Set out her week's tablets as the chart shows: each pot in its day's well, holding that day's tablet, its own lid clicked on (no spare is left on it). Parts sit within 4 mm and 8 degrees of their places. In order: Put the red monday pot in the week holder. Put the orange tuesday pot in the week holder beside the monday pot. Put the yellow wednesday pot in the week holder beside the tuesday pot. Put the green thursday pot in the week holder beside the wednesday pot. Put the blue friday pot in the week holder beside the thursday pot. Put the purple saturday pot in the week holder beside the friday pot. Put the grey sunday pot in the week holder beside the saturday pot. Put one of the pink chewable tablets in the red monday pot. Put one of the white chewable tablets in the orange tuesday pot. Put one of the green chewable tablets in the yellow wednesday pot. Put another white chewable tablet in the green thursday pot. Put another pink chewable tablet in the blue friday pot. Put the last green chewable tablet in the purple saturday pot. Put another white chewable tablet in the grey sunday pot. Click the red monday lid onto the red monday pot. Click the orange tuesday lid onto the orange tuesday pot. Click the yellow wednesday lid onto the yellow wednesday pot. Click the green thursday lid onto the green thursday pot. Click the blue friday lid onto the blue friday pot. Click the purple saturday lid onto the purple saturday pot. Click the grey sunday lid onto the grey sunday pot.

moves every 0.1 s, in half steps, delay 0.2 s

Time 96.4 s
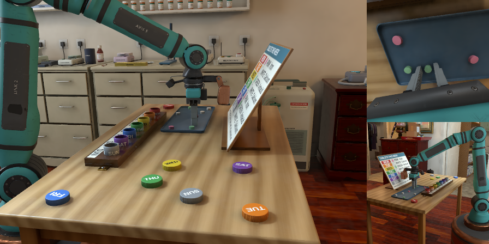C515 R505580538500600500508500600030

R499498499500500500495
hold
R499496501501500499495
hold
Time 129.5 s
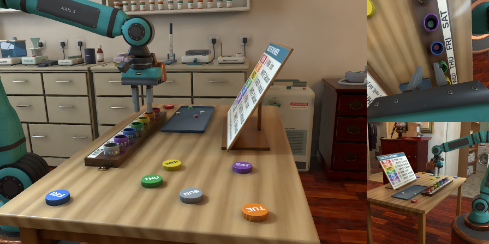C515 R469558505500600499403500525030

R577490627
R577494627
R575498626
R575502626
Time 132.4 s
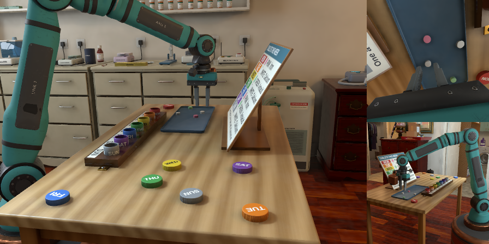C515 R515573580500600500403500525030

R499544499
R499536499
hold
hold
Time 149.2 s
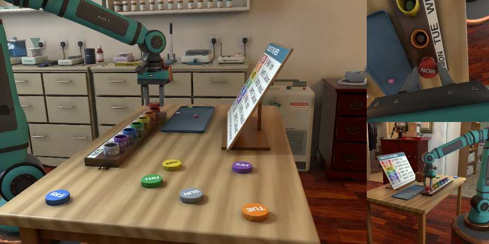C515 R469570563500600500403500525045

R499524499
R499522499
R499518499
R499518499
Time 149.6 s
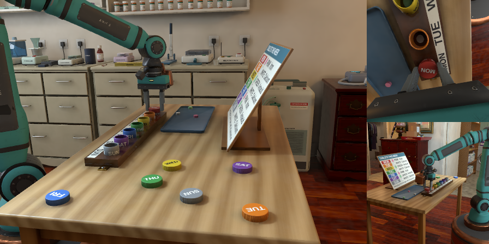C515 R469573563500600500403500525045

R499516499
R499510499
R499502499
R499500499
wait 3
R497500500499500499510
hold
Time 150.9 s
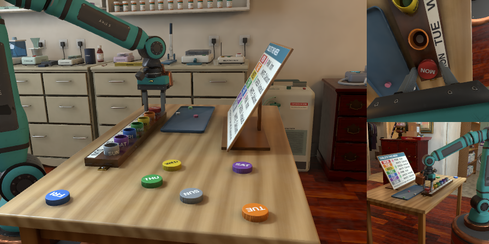C515 R469573563500600500403500525055

hold
R500476492
R504454480
R514436453
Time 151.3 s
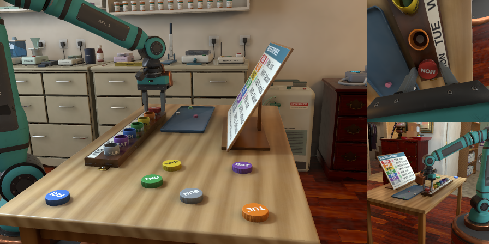C515 R469573563500600500403500525055

R524434422500500500505
R534446391
R539458370
R544470361
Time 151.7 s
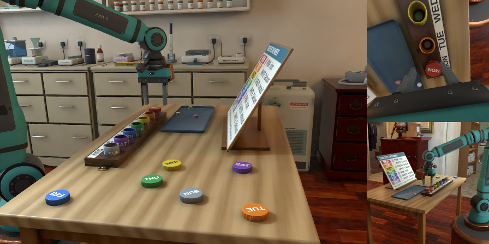C515 R472564553500600501403500524060

R544478355
R546482354
R546484354
R546486354
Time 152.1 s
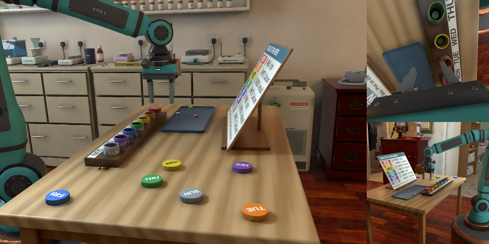C515 R479559532500600501403500525060

R546488354
R546490351
R546490351
R546490351
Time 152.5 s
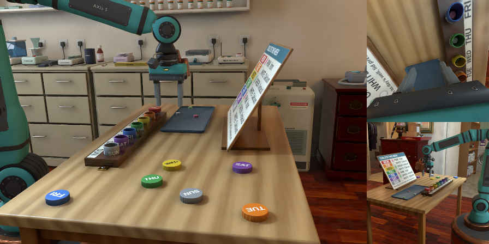C515 R487558509500600501403500525060

R546494354
R546494354
R546498354
R546498351
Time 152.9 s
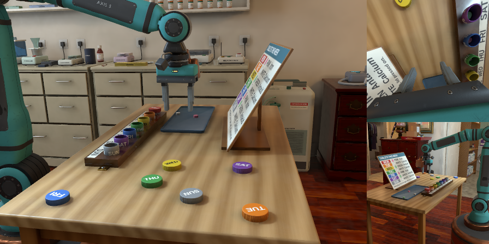C515 R494557486500600501403500525060

R546500351
R547502352
R546504354
R546506354
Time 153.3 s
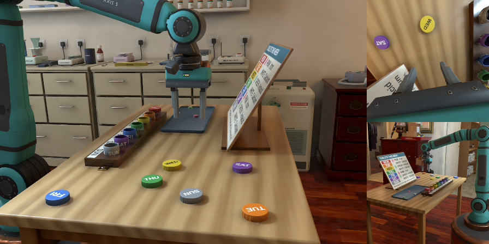C515 R501556466500600501403500525060

R546506354
R546508354
R547510355
R547512355
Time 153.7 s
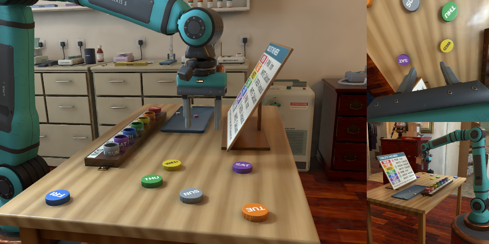C515 R510557441500600501403500525060

R547512355
R546514354
R544516355
R546520357
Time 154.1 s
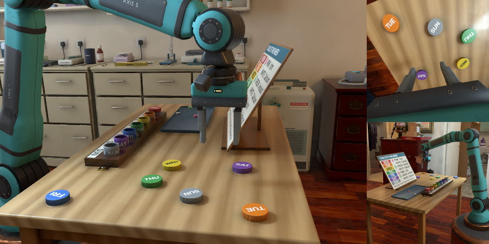C515 R517560418500600501403500525060

R544526361
R539540376
R531552400
R521556433
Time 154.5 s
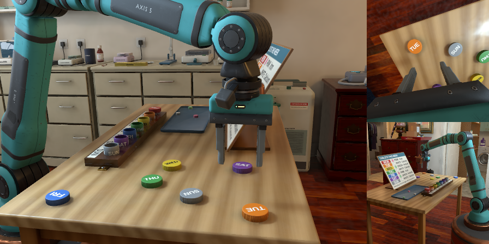C515 R524563399500600501403500525060

R512548462
R504534483
R500518494
R499508499
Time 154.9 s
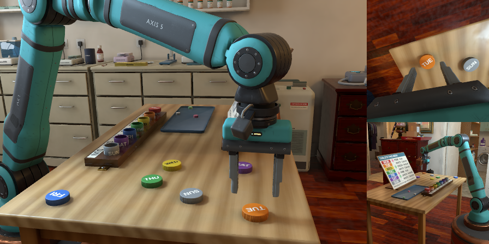C515 R528572387500600501403500525060

hold
R499500501
hold
hold
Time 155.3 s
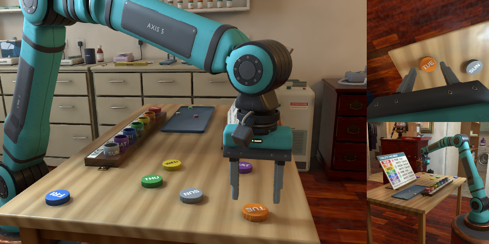C515 R528574387500600500403500525060

hold
hold
R497496505
R498496507
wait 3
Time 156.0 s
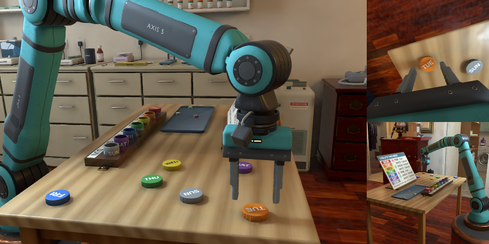C515 R528574387500600500403500525060

hold
R500520503
R500542503
R500550503
R500540503
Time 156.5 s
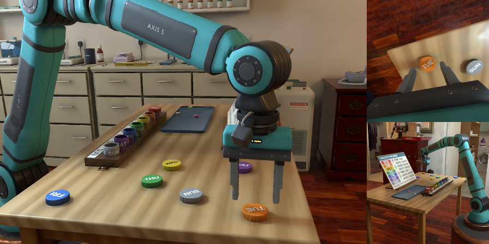C515 R528576388500600500403500525060

hold
hold
hold
hold
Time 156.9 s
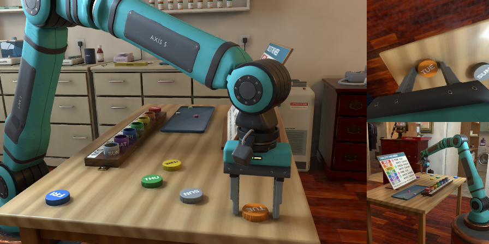C515 R528581388500600500403500525060

R499498501500500500460
R499498501500500500460
R499498501500500500460
R499496501500500500490
R499496501500500500490
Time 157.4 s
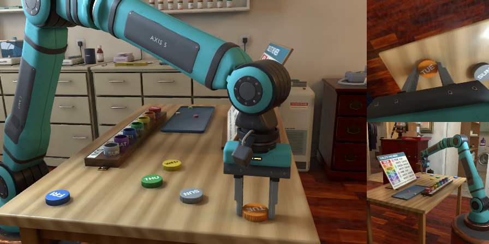C515 R528582388500600500403500525046

R499496501500500500490
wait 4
R497474503
R495448507
R490414519
R482396540
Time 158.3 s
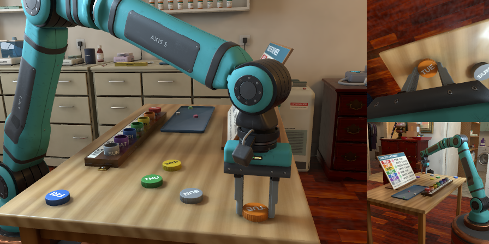C515 R528579388500600500403500525045

R471398569
R461412597
R453436621
R449456635
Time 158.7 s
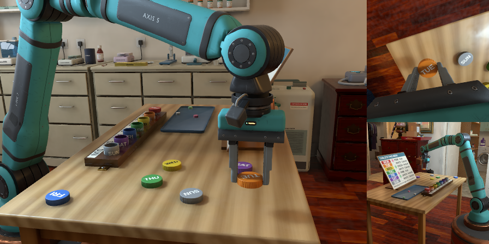C515 R525564396500600500403500525045

R446468640500500500500
R443474643
R443476643
R441478644
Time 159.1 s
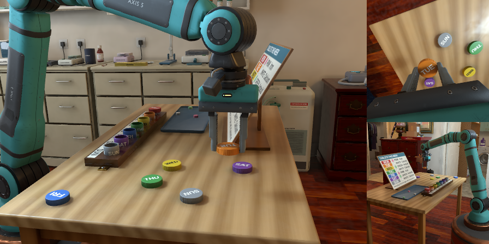C515 R517558417500600500403500525045

R443480643
R443482643
R443484643
R441488644
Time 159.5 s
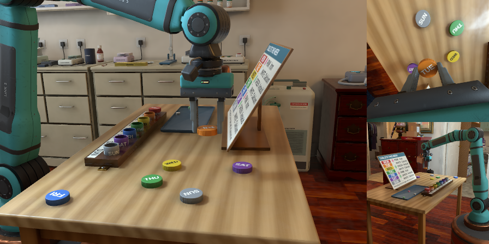C515 R508555439500600499403500525045

R443490646
R443490646
R443492646
R441494644
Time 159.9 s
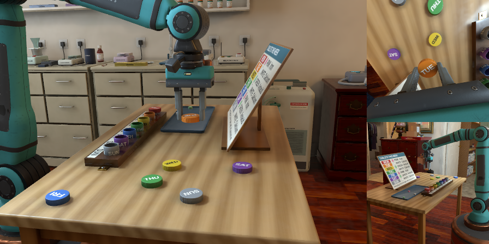C515 R499554462500600499403500525045

R443496643
R443498643
R444500644
R444502644
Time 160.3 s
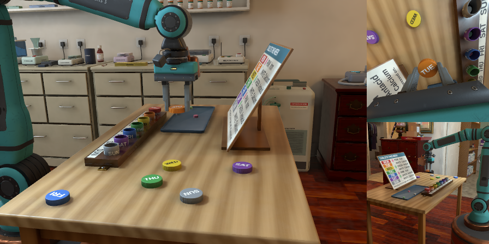C515 R490554484500600499403500525045

R443506646
R443506643
R443508643
R443510643
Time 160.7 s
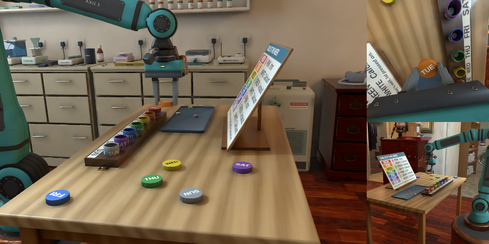C515 R481555507500600499403500525045

R444512644
R444514642
R449518632
R454520617
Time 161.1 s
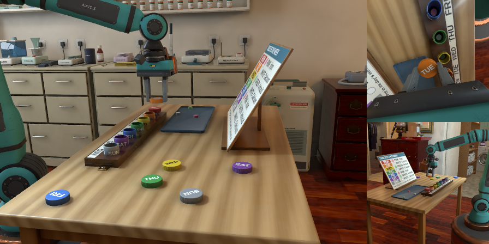C515 R472557529500600499403501525045

R465522590
R475522562
R485516535
hold
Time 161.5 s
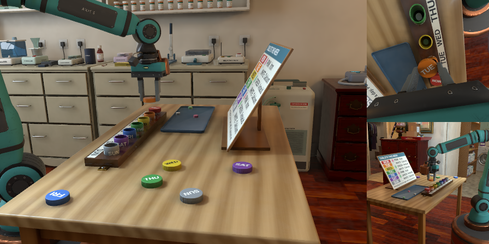C515 R466560545500600499403500525045

hold
hold
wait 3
R499498499
hold
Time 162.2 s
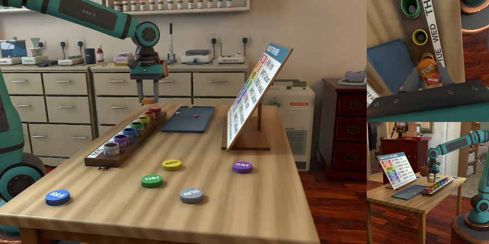C515 R465561546500600500403500525045

hold
R499498499
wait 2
R499522499
R499544499
R499554499
R499548499
R499534499
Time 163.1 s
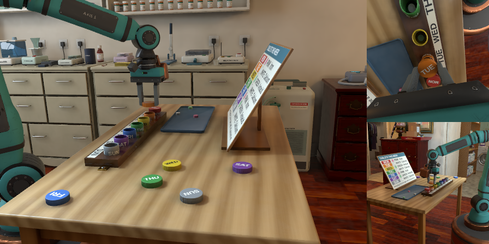C515 R465567546500600500403500525045

R497528500
R497526500
R497526500
R499522499
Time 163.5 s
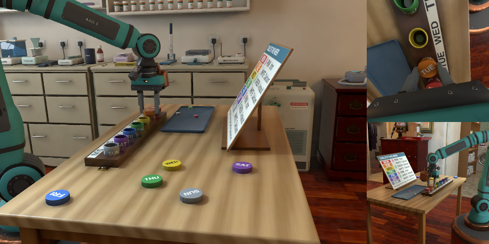C515 R465572546500600500403500525045

R499518499
R500518500
R500516500
R500510500
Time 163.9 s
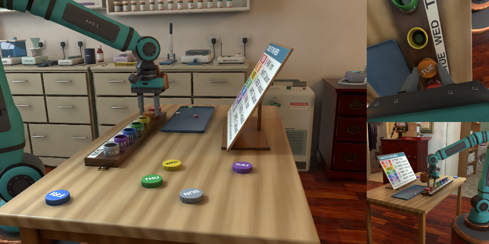C515 R465573546500600500403500525045

R499502499
hold
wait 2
R499502499500500500510
hold
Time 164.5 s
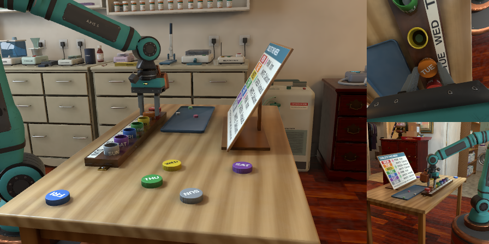C515 R465573546500600500403500525045

hold
hold
R497496500
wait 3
R499476496
R502454487500504500500
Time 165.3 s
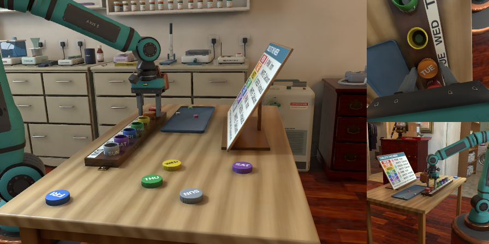C515 R465573546500600500403500525055

R508434464500512500500
R512428435500520500505
R519438405500528500500
R525450381499534499500
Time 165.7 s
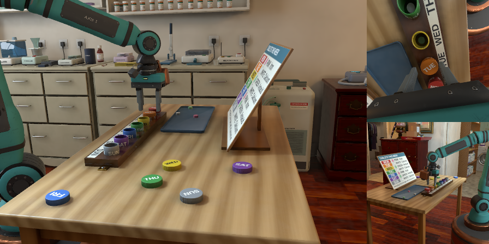C515 R466566542500600500404500529060

R527464368499538499500
R529474361499542499500
R529478358499542501500
R527484357499542501500
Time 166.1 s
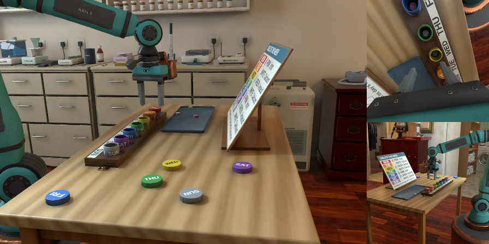C515 R471559523500600501412500547060

R529488356497542500500
R527494357497542500500
R529498358497542500500
R529502358497542500500
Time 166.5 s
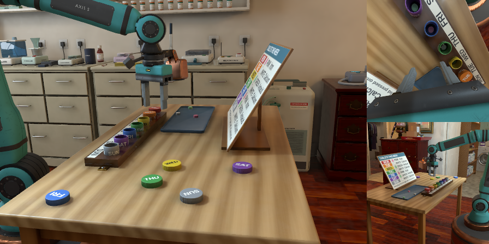C515 R476557501500600501425499566060

R530506357497542500500
R530510357497542500500
R530514357497542500500
R529520358497540500500
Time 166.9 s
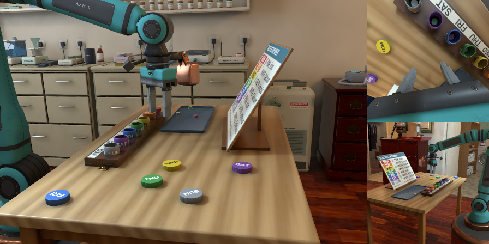C515 R481558479500600501442499581060

R527526360497540500500
R527532365497538500500
R522548384497534500500
R518560409497526500500
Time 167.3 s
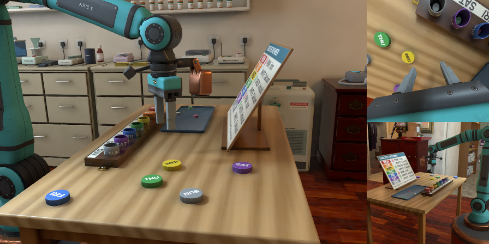C515 R485561458500600501461499592060

R510564442497518500500
R506554471
R502538487
R500520497
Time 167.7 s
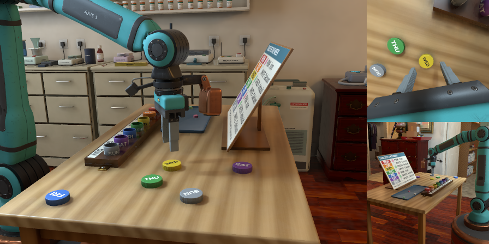C515 R488571446500600500472500596060

hold
hold
R499500501
hold
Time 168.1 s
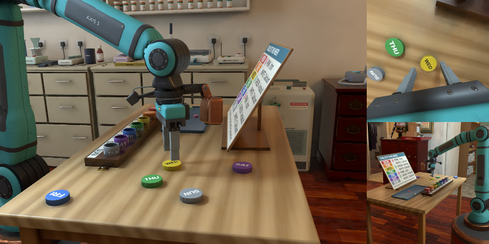C515 R488573445500600500473500596060

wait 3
R497498503
hold
hold
R498520504
R498542504
R498550504
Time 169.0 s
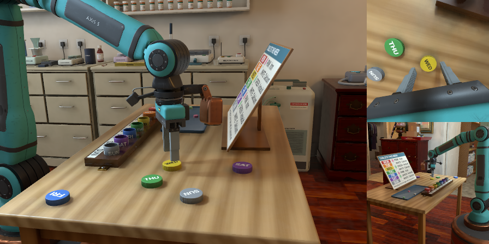C515 R488574445500600500473500596060

R499538501
R499520501
hold
hold
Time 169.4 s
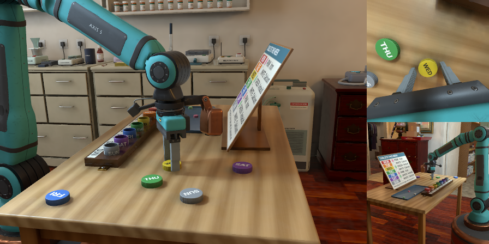C515 R488581445500600500473500596060

hold
hold
R499496501501500499460
R499496501501500499460
R499496501500500500460
